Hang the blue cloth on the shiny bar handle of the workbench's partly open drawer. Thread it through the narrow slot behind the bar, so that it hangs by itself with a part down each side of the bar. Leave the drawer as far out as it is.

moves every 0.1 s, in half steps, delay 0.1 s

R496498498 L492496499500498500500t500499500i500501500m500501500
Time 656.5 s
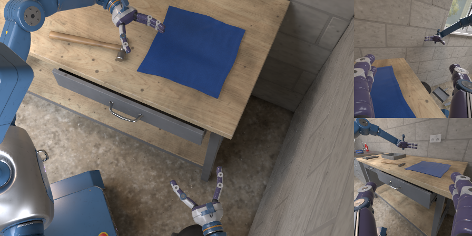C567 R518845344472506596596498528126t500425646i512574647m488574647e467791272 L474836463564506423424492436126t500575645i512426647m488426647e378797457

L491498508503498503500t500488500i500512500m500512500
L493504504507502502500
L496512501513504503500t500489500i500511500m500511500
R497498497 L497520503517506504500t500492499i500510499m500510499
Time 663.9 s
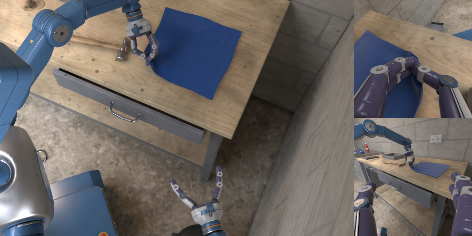C567 R518845344472507596596498528126t500425646i512574647m488574647e467791272 L476867465530566431405527484000t500503642i512498643m488489646e399802449

L478394477493502511500i500510495
L470396467495502507500
L463404458497502505500
L456406450497502503500
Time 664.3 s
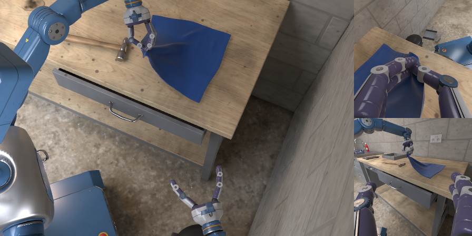C567 R518845344472507596596498528126t500425646i512574647m488574647e467791272 L473846461524565428403520486000t500504642i512499643m488490646e396794447

L455412446498504501500
L455414446498504501500
L454414445500504503500
L455416446498504501500
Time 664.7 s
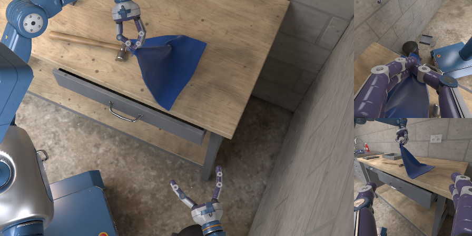C567 R518845344472507596596498528126t500425646i512574647m488574647e467791272 L465826450521565427402519488000t500504642i512499643m488490646e384779442

L458416446496504501500
L461418449494504502500
L465422454493506501500
L469424456492508499500
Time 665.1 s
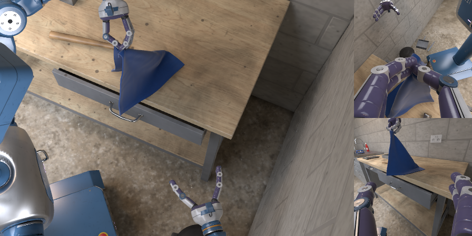C567 R518845344472506596596498528126t500425646i512574647m488574647e467791272 L457809439518564425402518491000t500504642i512499643m488490646e374769436

L470426457489508499500
L470424457487508497500
L470426460487508497500
L470426460487508497500
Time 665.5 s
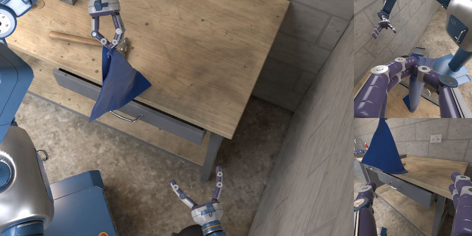C567 R518845344472507596596498528126t500425646i512574647m488574647e467791272 L451792430514558420402518495000t500504642i512499643m488490646e370764431

L473436465489506499500
L480448470492506499500
L484464477492504499500
L487478485i500510495
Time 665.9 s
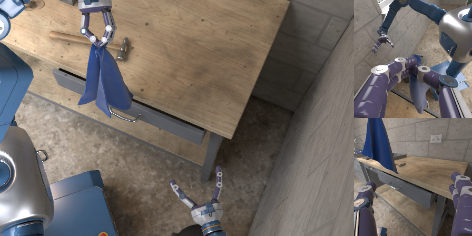C567 R518845344472507596596498528126t500425646i512574647m488574647e467791272 L447778422511553416402519499000t500504642i512499643m488490646e368761427

L491488492
Lt500483490
hold
hold
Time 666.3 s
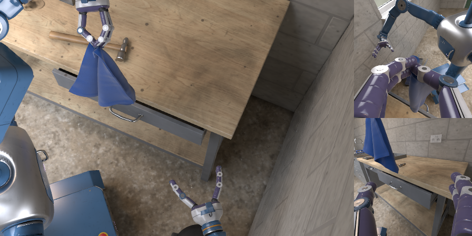C567 R518845344472507596596498528126t500425646i512574647m488574647e467791272 L445775420510550414402519500000t500504642i512499643m488490646e368761426

hold
hold
hold
hold
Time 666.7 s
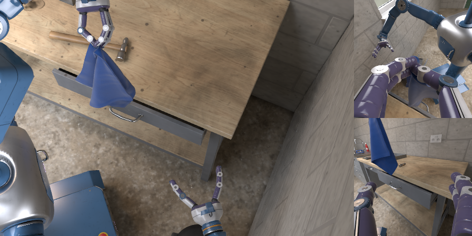C567 R518845344472507596596498528126t500425646i512574647m488574647e467791272 L446775420510550414402519500000t500504642i512499643m488490646e368761426

hold
hold
hold
hold
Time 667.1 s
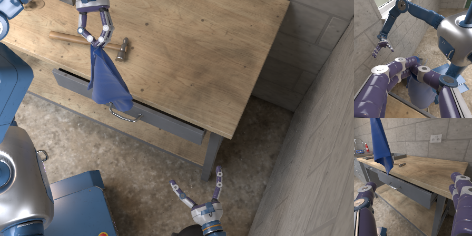C567 R518845344472507596596498528126t500425646i512574647m488574647e467791272 L446775420510550414402519500000t500504642i512499643m488490646e368761426

hold
hold
hold
hold
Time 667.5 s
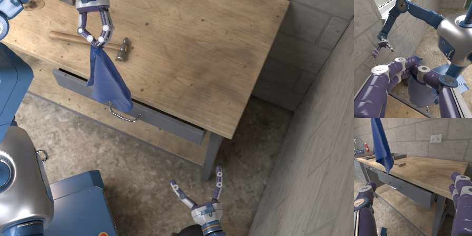C567 R518845344472507596596498528126t500425646i512574647m488574647e467791272 L446775420510550414402519500000t500504642i512499643m488490646e368761426

hold
hold
hold
hold
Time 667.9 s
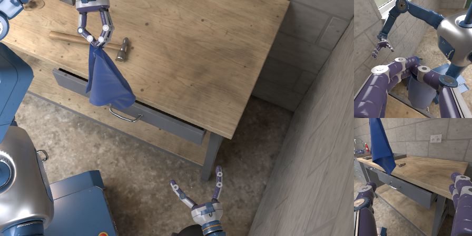C567 R518845344472507596596498528126t500425646i512574647m488574647e467791272 L446775420510550414402519500000t500504642i512499643m488490646e368761426

hold
hold
hold
hold
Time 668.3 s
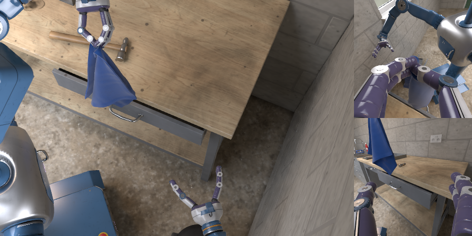C567 R518845344472507596596498528126t500425646i512574647m488574647e467791272 L446775420510550414402519500000t500504642i512499643m488490646e368761426

hold
hold
hold
hold
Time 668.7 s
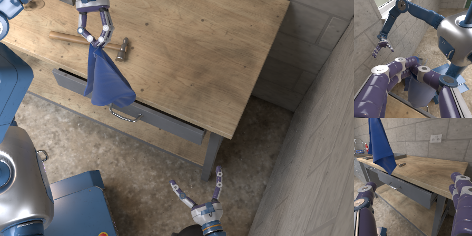C567 R518845344472507596596498528126t500425646i512574647m488574647e467791272 L446775420510550414402519500000t500504642i512499643m488490646e368761426

hold
hold
hold
hold
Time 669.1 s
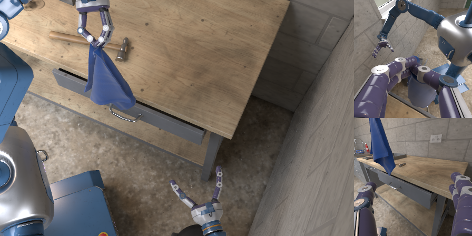C567 R518845344472507596596498528126t500425646i512574647m488574647e467791272 L446775420510550414402519500000t500504642i512499643m488490646e368761426

hold
hold
hold
hold
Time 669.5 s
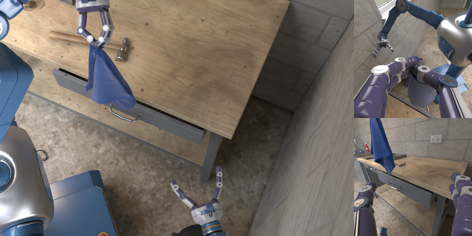C567 R518845344472507596596498528126t500425646i512574647m488574647e467791272 L446775420510550414402519500000t500504642i512499643m488490646e368761426

hold
hold
hold
hold
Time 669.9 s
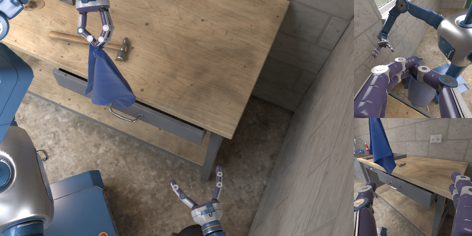C567 R518845344472507596596498528126t500425646i512574647m488574647e467791272 L446775420510550414402519500000t500504642i512499643m488490646e368761426

hold
hold
hold
hold
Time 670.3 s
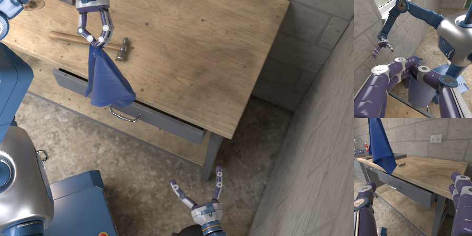C567 R518845344472507596596498528126t500425646i512574647m488574647e467791272 L446775420510550414402519500000t500504642i512499643m488490646e368761426

hold
hold
hold
hold
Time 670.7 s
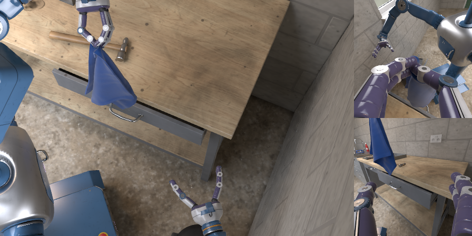C567 R518845344472507596596498528126t500425646i512574647m488574647e467791272 L446775420510550414402519500000t500504642i512499643m488490646e368761426

hold
hold
hold
hold
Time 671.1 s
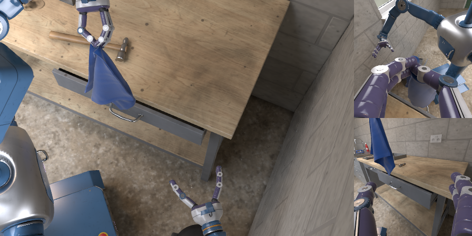C567 R518845344472507596596498528126t500425646i512574647m488574647e467791272 L446775420510550414402519500000t500504642i512499643m488490646e368761426

hold
hold
hold
hold
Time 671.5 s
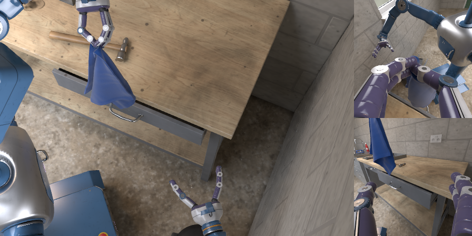C567 R518845344472507596596498528126t500425646i512574647m488574647e467791272 L446775420510550414402519500000t500504642i512499643m488490646e368761426

hold
hold
hold
hold
hold
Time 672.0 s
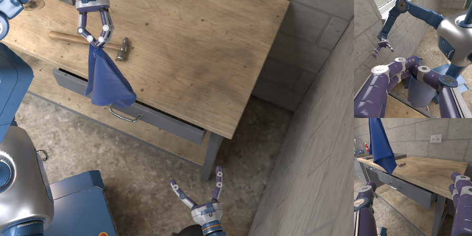C567 R518845344472507596596498528126t500425646i512574647m488574647e467791272 L446775420510550414402519500000t500504642i512499643m488490646e368761426

hold
hold
hold
hold
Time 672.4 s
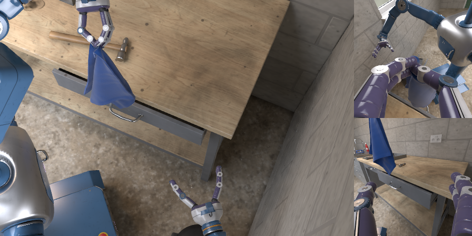C567 R518845344472507596596498528126t500425646i512574647m488574647e467791272 L446775420510550414402519500000t500504642i512499643m488490646e368761426

hold
hold
hold
hold
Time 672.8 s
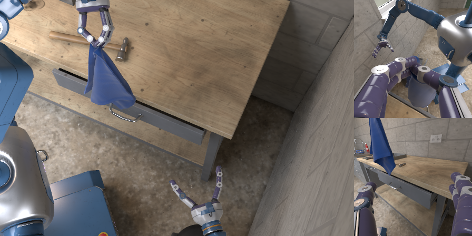C567 R518845344472507596596498528126t500425646i512574647m488574647e467791272 L446775420510550414402519500000t500504642i512499643m488490646e368761426

hold
hold
hold
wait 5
R490506500t500507500i500492500m500492500 L495512504499504496500
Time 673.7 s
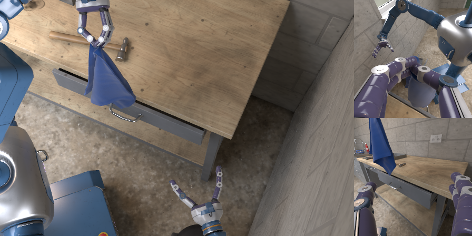C567 R518845344472507596596498528126t500425646i512574647m488574647e467791272 L446775420510550414402519500000t500504642i512499643m488490646e368761426

R482516507498500501500t500512500i500488500m500488500 L495526509501508492500
R474530516497500503500t500511500i500489500m500489500 L496538517501512489500
R467542522496500501500t500509499i500490499m500490499 L495544519501514486500
R456558529494500502500t500507500i500489500m500489500 L495546519501516486500
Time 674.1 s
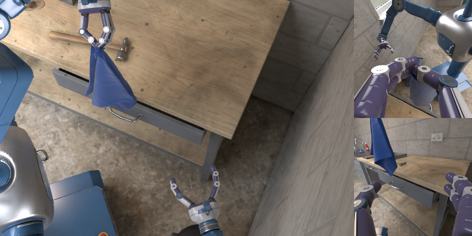C567 R516848346472507596596499528111t500435646i512563647m488563647e467791273 L446780422508550414403524505000t500504642i512499643m488490646e368762428

R447570536493500504500t500506500i500489500m500489500 L497546518501516486500
R441578541493500504500t500506500i500488500m500488500 L497548518501514486500
R439580543493500504500t500507500i500489500m500489500 L496548517501512486500
R439580543493500504500t500507500i500489500m500489500 L496546511501508489500
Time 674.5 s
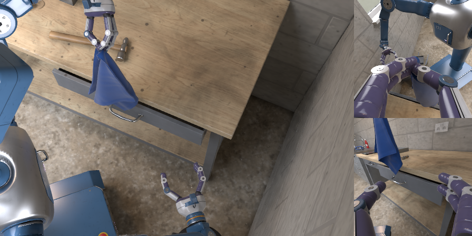C567 R505863354471511595596502528091t500443646i512551647m488551647e469793280 L446791427503550413408534517000t500504642i512499643m488491646e371765432

R438580541493500504500t500508500i500488500m500488500 L495544507501506494500
R438580541493500504500t500508500i500488500m500488500 L495542504
R438582544493500504500t500509500i500490500m500490500 L497542503
R438580544493500504500t500509500i500495500m500495500 L497542503
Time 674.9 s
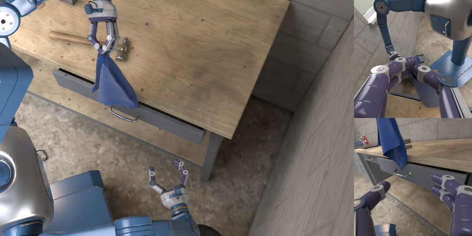C567 R492881364471515594596507529069t500452646i512537647m488537647e471799293 L446801429501550413410539521000t500504642i512499643m488491646e372768435

R437580547494500505500t500509500i500496500m500496500 L498542507
R441576548494498505500t500511500 L501540514
R446572550495498504500t500505499i500494499m500494499 L508540519
R451568554495498504500t500504500i500499500m500499500 L511542522
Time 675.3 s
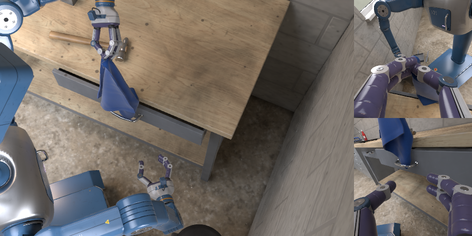C567 R480899374469518593595511529052t500463646i512531647m488531647e471810309 L447810431501550413410539521000t500504642i512499643m488491646e373770438

R455562555497498503500t500506499i500496499m500496499 L510542525
R458556559497496503500t500503500i500502500m500502500 L507544521
R460552562500496503500 L503546516
R464548566501496502500 L500548510
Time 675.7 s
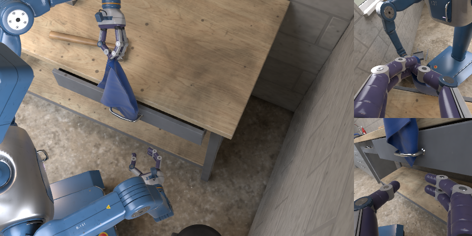C567 R471913386466520592594515531042t500469645i512528646m488528646e467822322 L450820436501550413410539521000t500504642i512499643m488491646e378775441

R467544566501496502500 L499548506
R470538561501496504500 L497542503
R474532550500496503500 L496532501
R481522534500498500500 L496516498
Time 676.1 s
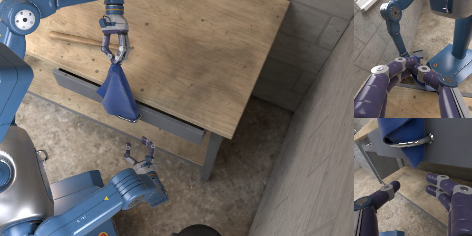C567 R463923401462518591592517535045t500469645i512530646m488530646e461835331 L451830438501550413410539521000t500504642i512499643m488491646e381779444

R488510520
R492502509500500500500
R496498501
hold
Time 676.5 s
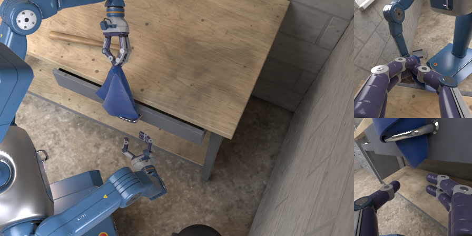C567 R461927406461518590592517536045t500469645i512530646m488530646e459840333 L452833438501550413410539521000t500504642i512499643m488491646e381779444

hold
hold
hold
R493494498
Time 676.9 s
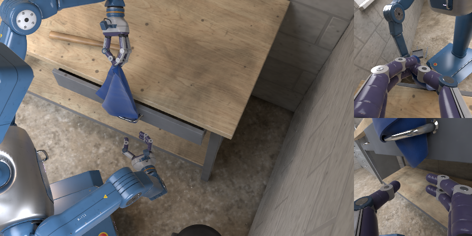C567 R461927406461518590592517536045t500469645i512530646m488530646e459840333 L452833438501550413410539521000t500504642i512499643m488491646e381779444

hold
hold
hold
L494498499
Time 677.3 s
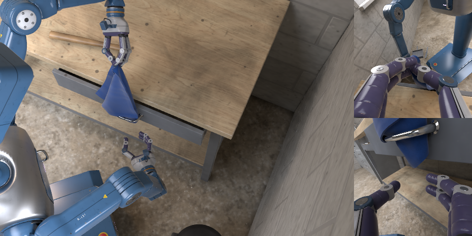C567 R461927406461518590592517536045t500469645i512530646m488530646e459840333 L452833438501550413410539521000t500504642i512499643m488491646e381779444

hold
hold
hold
hold
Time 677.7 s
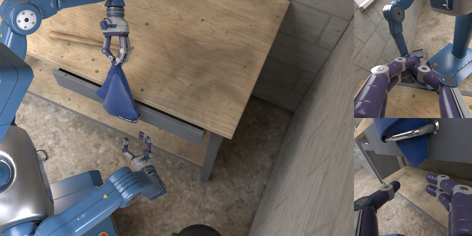C567 R461927406461518590592517536045t500469645i512530646m488530646e459840333 L452833438501550413410539521000t500504642i512499643m488491646e381779444

hold
R496496508504504502500t500502500i500499500m500499500
R500498518507508505500t500506499i500496500m500496500
R501500530508512509500t500502500i500498500m500498500
